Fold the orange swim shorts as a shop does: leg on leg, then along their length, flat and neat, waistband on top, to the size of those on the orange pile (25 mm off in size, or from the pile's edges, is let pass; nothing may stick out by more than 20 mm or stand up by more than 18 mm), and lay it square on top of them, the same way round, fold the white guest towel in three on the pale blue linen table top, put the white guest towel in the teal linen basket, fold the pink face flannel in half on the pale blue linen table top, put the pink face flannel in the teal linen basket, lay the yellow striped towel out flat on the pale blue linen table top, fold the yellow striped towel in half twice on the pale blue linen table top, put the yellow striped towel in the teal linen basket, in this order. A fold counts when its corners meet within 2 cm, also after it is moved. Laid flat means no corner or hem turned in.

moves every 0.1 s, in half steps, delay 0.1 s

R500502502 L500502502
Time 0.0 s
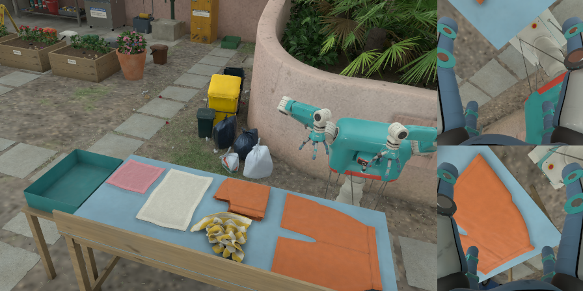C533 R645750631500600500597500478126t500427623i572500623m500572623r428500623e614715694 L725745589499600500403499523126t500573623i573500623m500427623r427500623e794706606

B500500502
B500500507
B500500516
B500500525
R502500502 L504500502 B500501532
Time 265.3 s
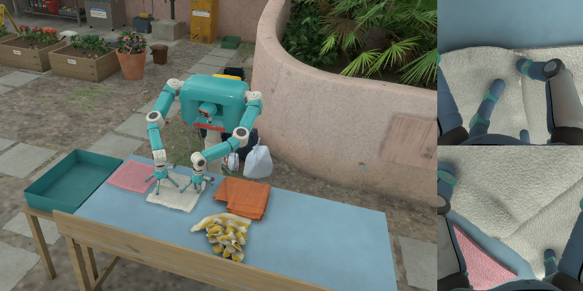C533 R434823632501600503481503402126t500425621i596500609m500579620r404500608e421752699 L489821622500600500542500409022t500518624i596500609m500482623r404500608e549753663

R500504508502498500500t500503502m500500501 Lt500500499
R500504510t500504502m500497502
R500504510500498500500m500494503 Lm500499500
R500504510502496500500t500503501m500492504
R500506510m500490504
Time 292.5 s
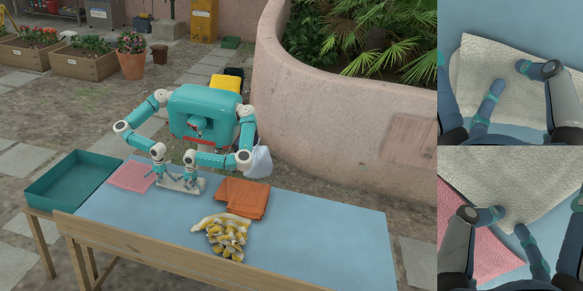C533 R432817636501600502484502401019t500484623i593500611m500516623r406500611e378757682 L479817623502600502437502422020t500517623i596500609m500483623r407500612e553758618

R504514502 L504514502
R504514504 L504514504
R504512504 L504512504
R504512504 L502510502
R502510502m500504502 L502508502
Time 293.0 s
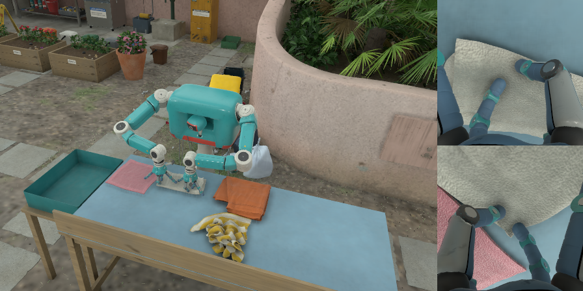C533 R432820636501600502484502401015t500484623i593500611m500513622r406500611e378759683 L479820623502600502437502422019t500516623i596500609m500484623r407500612e553759618

R502508502m500506503 L504506502
Rt500500501
Rm500508504
Rm500509504 Lm500499501
Rt500496500m500514504 L504506502502498500500t500505500m500495501
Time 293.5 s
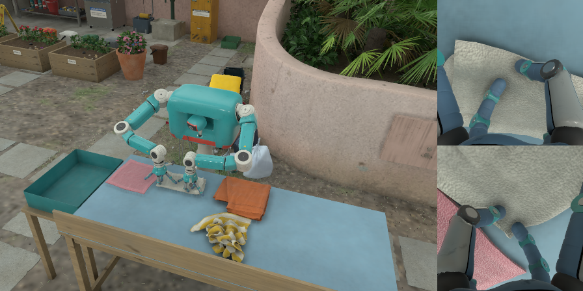C533 R432821636501600502484502401014t500484623i593500611m500511621r406500611e379759683 L479821623502600502437502422019t500516623i596500609m500484623r407500612e553759618

R502506506504502500500t500485500m500525504 L504506504t500515499m500484501
R502506508508502500500t500474499m500537501 L506506506502500498500t500526498m500472500
R502506510t500466498m500546498 L508504508t500532497m500461498
R504502510t500460495m500537496e502496496 L508504510t500526499m500453495
R506502512t500461492m500522498 L510504510t500519501m500450491
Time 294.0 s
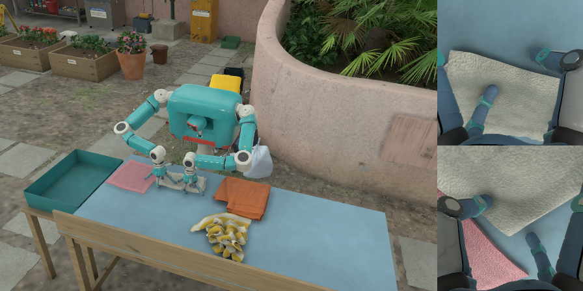C533 R432821636501600505484506402069t500461622i593500611m500544624r406500611e379759683 L480821623502600503437504422063t500542622i596500609m500465622r407500612e553760618

R506500508t500460489m500515501 L508504510t500521502m500452486
R504500508t500487501m500510501 L508502508500500500500t500517501m500465485
R504500510t500504506m500506501 L508500508t500511500m500494500
R504500510t500510508 L508500508t500503500m500516511
R504500510498498502500t500507504 L506502508m500522514
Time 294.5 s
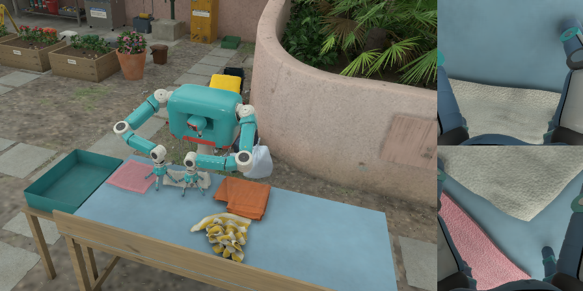C533 R432821638501600505484506402126t500421619i593500611m500572622r406500611e378759683 L481822625503600503438504422126t500572623i596500609m500405609r407500612e554760619

R504502510 L506502508m500516509
R504502508 L508502508
R504500508 L508502506m500507503
R504500510 L506502506
R504502510 L506502508m500506503
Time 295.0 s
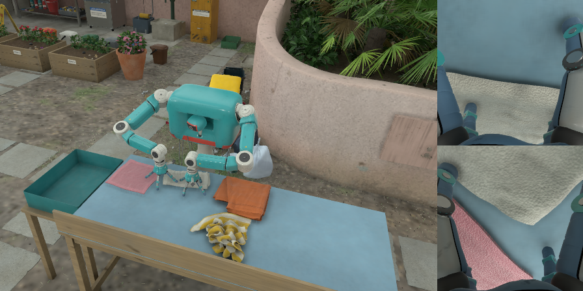C533 R433821640501600505484505401126t500428623i593500611m500573623r406500611e378759684 L482822626503600504438504422126t500572623i596500609m500425622r407500611e555760619

R504502510498500500500 L508502508
R506500510 L508502508498500502500m500505502
R506500510 L508502508
R506500508 L508504510
R504502508 L508504508m500501500r497500497
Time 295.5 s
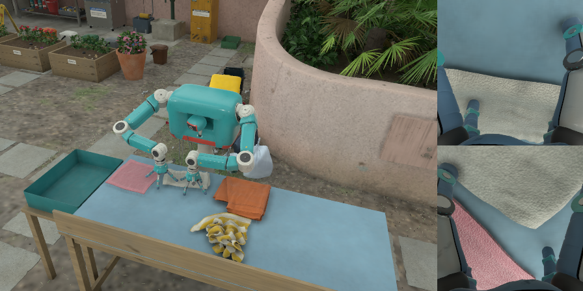C533 R433821642501600504484504401126t500428623i593500611m500573623r406500611e377759685 L483821628502600503438504422126t500572623i596500609m500430624r407500611e556761619

R504502510 L508504508m500499500
R504500510 L508504510m500498499
R504498508 L508506510m500497499
R504500508502500500500 L508506508
R506500510 L508504508m500497499
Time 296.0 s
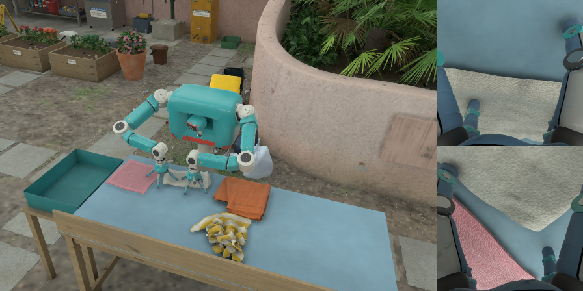C533 R433821643501600504484504401126t500428623i593500611m500573623r406500611e376759685 L484821629502600503438504422126t500572623i596500609m500430624r407500612e557761619

R506500510 L508502508m500497499
R504500508502500500500 L508502508
R504500508 L508502510500500500500m500498499
R504500510 L508502510
R504500510 L506502508500500500500
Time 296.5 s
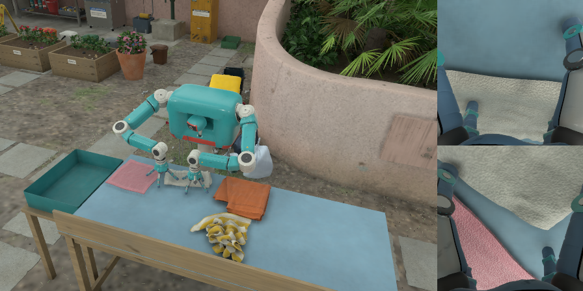C533 R433821645501600505484505401126t500428623i593500611m500573623r406500611e376759686 L485821630502600503438504422126t500572623i596500609m500427623r407500612e558761619

R504500510 L506502508
R504500510 L506502508500500500500
R506500510 L508500508
R506502508 L508500508
R504502508 L508502508500500500500
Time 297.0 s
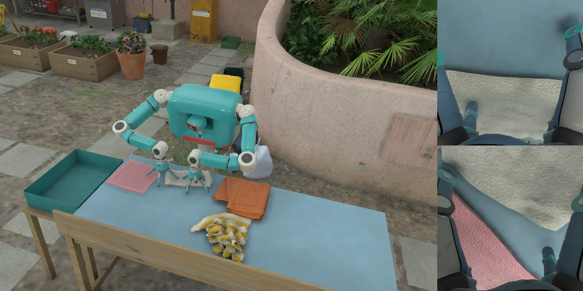C533 R434821647501600505484505401126t500428623i593500611m500573623r406500611e376760687 L486821632503600504438505422126t500573623i596500609m500427623r407500612e558761619

R504500510 L506502508
R504500510 L506500508
R506500510 L508500508
R506500510 L508502508
R504500508 L508502506
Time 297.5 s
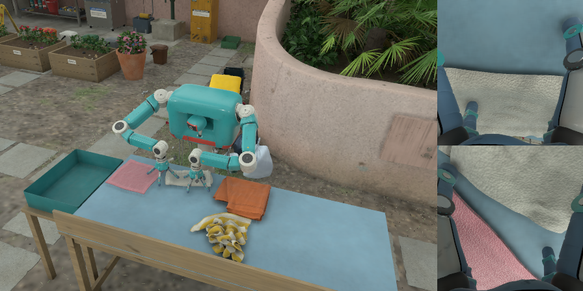C533 R434821649501600505484505401126t500428623i593500611m500573623r406500611e375760687 L488821633503600504438505422126t500573623i596500609m500427623r407500612e559762619

L506502506
R504502504
Lm500500501
hold
R504500504
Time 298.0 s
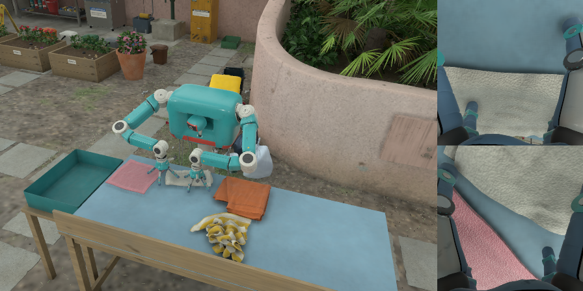C533 R434821650501600505484505401126t500428623i593500611m500573623r406500611e375760687 L488821634503600504438505422126t500573623i596500609m500427623r407500612e560762619

Lm500501500
hold
R504496502 L504498502
R504492502 L504492502500500500500
R504488504 L502488502
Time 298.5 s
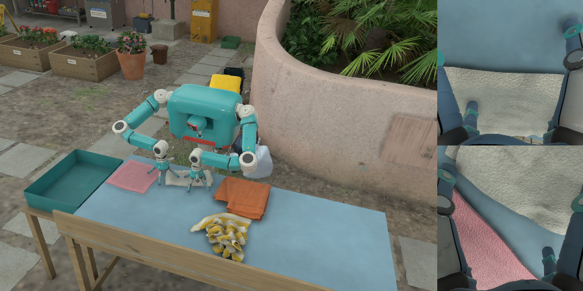C533 R434820650501600505484505401126t500428623i593500611m500573623r406500611e375760687 L488821634503600504438505422126t500573623i596500609m500427623r407500612e560762619

R504484504502500502500 L502484504
R504482504 L504482504
R504482502 L504484502
L502490502
hold
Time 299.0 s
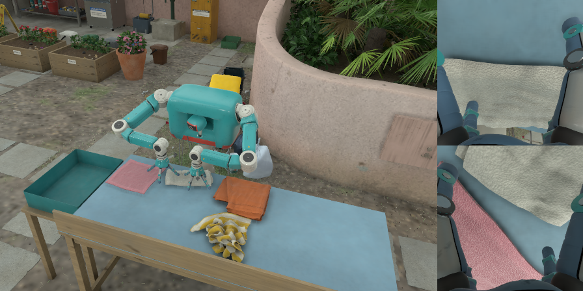C533 R434816650501600506484506401126t500428623i593500611m500573623r406500611e375758686 L488816634503600504438505422126t500573623i596500609m500427623r407500612e560760618

R504500504
L504502504
Rt500504500m500495500r498500498 L504500504t500496500m500504500
R504494504498502500500t500512500m500487500 L504494504t500488500m500512500
R506486508496504500500t500512500m500488500 L504486506498496500500
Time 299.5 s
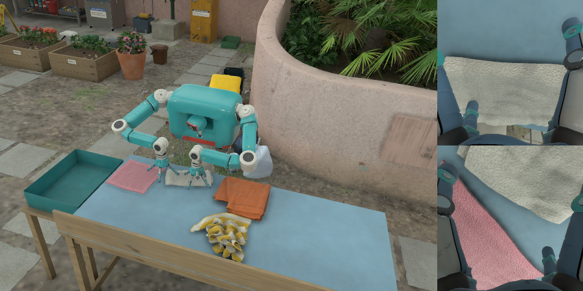C533 R434815650501600506484506401126t500429623i593500611m500571623r406500611e375758686 L488816634503600504438505422126t500571624i596500609m500429624r407500612e560759618

R508482514496504502500t500510500m500489500 L504482512496494502500t500490499m500510499
R511480518498504502500t500507500m500488500 L505482518496494502500t500493499m500510499
R515480522498504502500t500505500m500488500r497500497 L505482522498494502500t500495500m500511500
R517482523496504502500t500505500m500488500 L507482526498496502500t500495500m500512500
R519482527496504500500t500506500m500488500 L507482530496496502500t500494500m500512500
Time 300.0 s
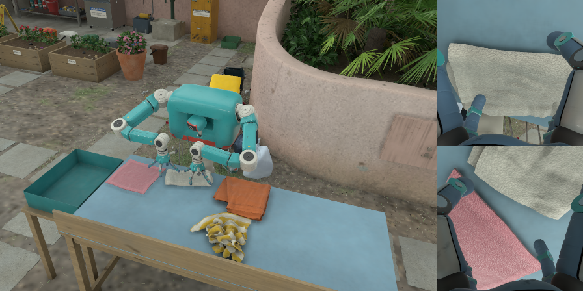C533 R435810653500600503480503402094t500445623i594500611m500552623r407500611e374756686 L489811637501600502442503419096t500556623i596500609m500447623r407500611e559758617

R519482531496504500500t500507500m500488500 L507482532496494502500t500493500m500512500
R517486527t500508500m500488500 L507486528t500492500m500512500
R515492520500502502500t500508500m500495500 L505492520500496500500t500492500m500511500
R510496512500502502500t500508500m500495500 L504496512500498500500t500492500m500505500
Rt500511500m500496500 Lt500490500m500504500
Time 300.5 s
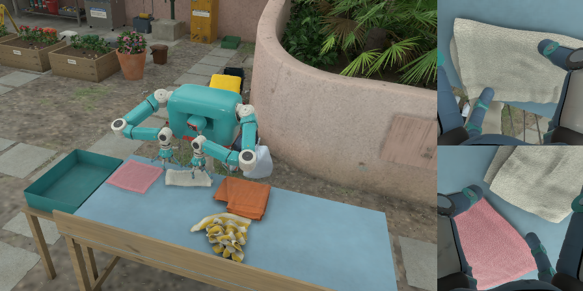C533 R439806659500600500477500403067t500455623i594500611m500536623r407500611e374756686 L489806643500600500445500416068t500545623i596500609m500464623r407500611e558758617

Rt500502499m500496499 Lt500492500m500501500
Rt500509498i501500499m500484496r498500498 Lt500495499m500512497r498500498
Rt500504500i502500498m500499500r497500497 Lt500497500m500502500r497500497
Rt500511498i501500499m500488497r498500498 Lt500493499m500508498r497500498
Rt500501501i503500497m500506502r495500495 Lt500485496i497500502m500516494r499500499 B499500500
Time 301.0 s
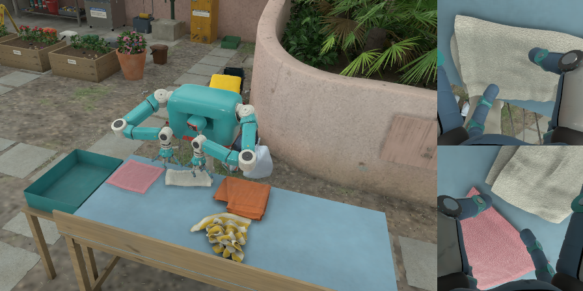C533 R439806659500600500477500403045t500467622i593500611m500526622r408500612e375756686 L489806644500600500445500416049t500535623i596500609m500472622r407500612e558758617

Lt500498500i500500499m500501500r497500497 B491500501
Lt500504501i501500499m500491502 B477500502
Rt500499500r497500497 B462500504
R506498512r497500497 Lt500503501 B452500506
Lm500497501 B446499508
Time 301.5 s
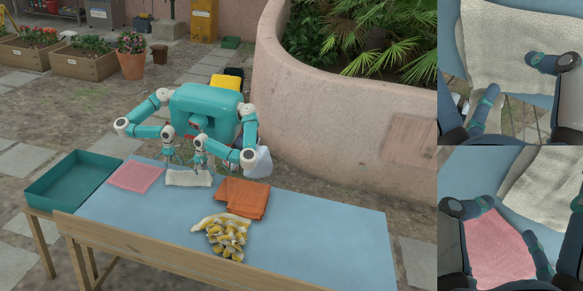C533 R442806668500600500477500403049t500468623i593500612m500531623r407500611e377756695 L493806652500600500445500416046t500531623i596500608m500471622r404500609e561758626

B444499510
B448499508
B457499507
B469500504
B483501494
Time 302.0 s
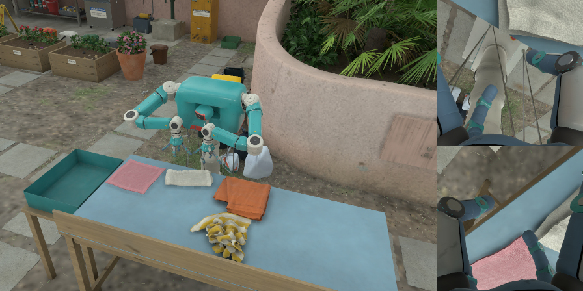C533 R452805694500600499481499402050t500468623i593500612m500531624r407500612e387757715 L503805680500600499448499415050t500532623i596500608m500468623r404500609e573758654

L479514471
hold
hold
hold
hold
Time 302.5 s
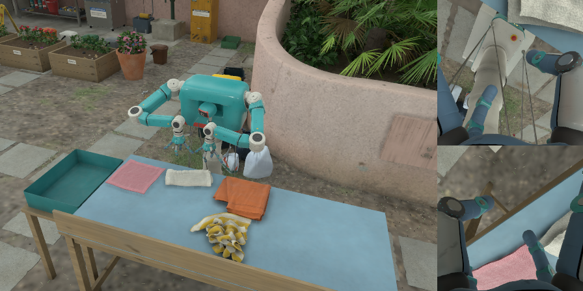C533 R454806697499600500480500402050t500468623i593500612m500531624r407500612e388756722 L504806683500600500447500415050t500532623i596500608m500468623r404500609e573758658

hold
hold
hold
hold
R502502496500498500500t500502500m500497499 L502504494t500498500m500503500 B500500500
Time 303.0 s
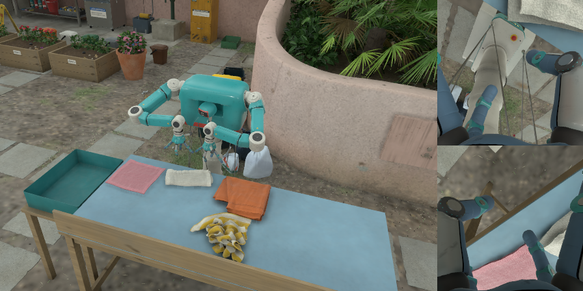C533 R453806697500600500480500402050t500468623i593500612m500531624r407500612e388756721 L504806683500600500447500415050t500532623i596500608m500468623r404500609e573758658

R502502496500496500500t500504500m500495499 L504508488498500502500t500495500m500505500
R502502494498494500500t500504500m500496500 L503510482496502504500t500499500m500501500
R500504492498494500500m500496499 L503514478494502504500t500493498i498500501m500510497r501500501
R500504490498492500500t500509497i501500499m500486495r498500499 L503514478494502504500t500498500i500500499m500502500r499500500
R500504488498490500500t500503499i503500497m500496499r497500497 L503514480494502504500t500494498i499500501m500509497r501500501
